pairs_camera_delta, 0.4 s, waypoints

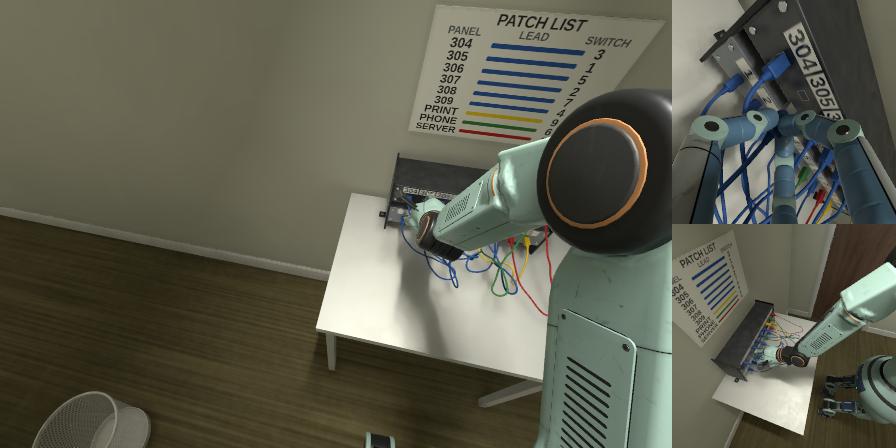R 234 -36 771, 16 -23 96, 91 -34 -24, 5, tips 0 -14 145, 3 1 141, -12 7 146. Base. Camera 758, 0 -62 -79

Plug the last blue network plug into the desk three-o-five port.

position x=+2 y=-9 z=+7 rotation rx=+0.3 ry=+0.1 rz=-0.2 grip=-5 thumb thumb_x=+0 thumb_y=+8 thumb_z=-4 index index_x=+4 index_y=+2 index_z=+2 middle middle_x=+7 middle_y=-12 middle_z=-6 | base forward=+0 left=+0 turn_left=+0.0
